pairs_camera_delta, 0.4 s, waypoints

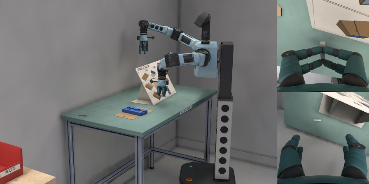R 44 -339 3229, 1 97 25, -17 25 -95, 112, tips 19 -66 131, 19 66 131, -19 66 131, -19 -66 131. L 173 34 2886, 1 97 26, 25 -26 93, 1, tips 19 8 108, 19 -9 108, -19 -9 108, -19 9 108. Base. Camera 1684, -1 -97 -25

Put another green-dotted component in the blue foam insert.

R: position x=+0 y=+0 z=+0 thumb thumb_x=+0 thumb_y=+0 thumb_z=+0 ring ring_x=+0 ring_y=+0 ring_z=+0 | L: position x=-72 y=+24 z=-81 rotation rx=-0.6 ry=-26.3 rz=-6.9 grip=-1 thumb thumb_x=+0 thumb_y=-6 thumb_z=-4 index index_x=+0 index_y=+10 index_z=-7 middle middle_x=+0 middle_y=+9 middle_z=-7 ring ring_x=+0 ring_y=-9 ring_z=-7 | base forward=+0 left=+0 turn_left=+0.0
